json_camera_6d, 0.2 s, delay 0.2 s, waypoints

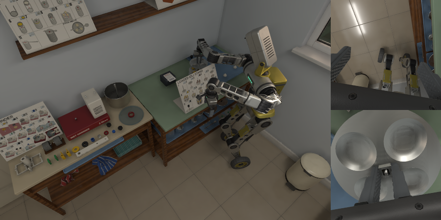R 321 -463 1916, 3 64 77, -100 9 -3, 19. L 277 -13 1293, 3 64 76, -12 -76 64, 110. Base. Camera 2154, -3 -64 -76
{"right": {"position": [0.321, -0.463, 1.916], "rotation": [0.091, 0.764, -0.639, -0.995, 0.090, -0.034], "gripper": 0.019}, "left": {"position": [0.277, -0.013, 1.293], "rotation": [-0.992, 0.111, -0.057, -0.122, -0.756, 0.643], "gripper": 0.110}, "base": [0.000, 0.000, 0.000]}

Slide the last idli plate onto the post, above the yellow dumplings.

{"right": {"position": [0.322, -0.440, 1.944], "rotation": [0.091, 0.764, -0.638, -0.995, 0.090, -0.034], "gripper": 0.000}, "left": {"position": [0.278, -0.012, 1.293], "rotation": [-0.992, 0.111, -0.057, -0.121, -0.756, 0.643], "gripper": 0.110}, "base": [0.000, 0.000, 0.000]}
